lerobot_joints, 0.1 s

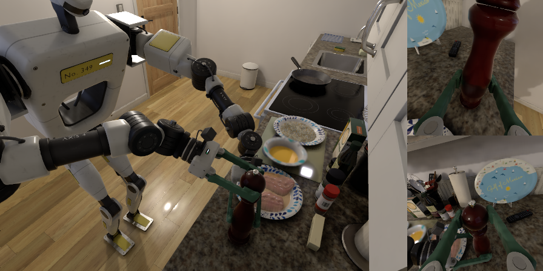R joints 117 26 -96 95 -28 -53 119, 819 -83 274, 94 17 -31, 18 -98 0, 58. L joints 105 5 -109 41 -4 31 85, 815 -87 106, 32 -85 -42, -94 -35 1, 63. Torso joints 483. Camera 876 -450 703, -38 68 -63, 86 51 3
{"right_j1.pos": 117.3, "right_j2.pos": 25.9, "right_j3.pos": -96.2, "right_j4.pos": 94.5, "right_j5.pos": -28.0, "right_j6.pos": -53.1, "right_j7.pos": 119.0, "right_grip.pos": 47, "left_j1.pos": 105.4, "left_j2.pos": 5.1, "left_j3.pos": -109.0, "left_j4.pos": 41.2, "left_j5.pos": -3.7, "left_j6.pos": 30.9, "left_j7.pos": 85.3, "left_grip.pos": 51, "t1.pos": 482.8}

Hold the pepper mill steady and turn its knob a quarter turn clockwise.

{"right_j1.pos": 112.5, "right_j2.pos": 19.5, "right_j3.pos": -87.2, "right_j4.pos": 90.2, "right_j5.pos": -42.8, "right_j6.pos": -65.6, "right_j7.pos": 127.7, "right_grip.pos": 39, "left_j1.pos": 105.4, "left_j2.pos": 5.2, "left_j3.pos": -109.0, "left_j4.pos": 41.3, "left_j5.pos": -3.6, "left_j6.pos": 30.7, "left_j7.pos": 85.2, "left_grip.pos": 43, "t1.pos": 482.7}
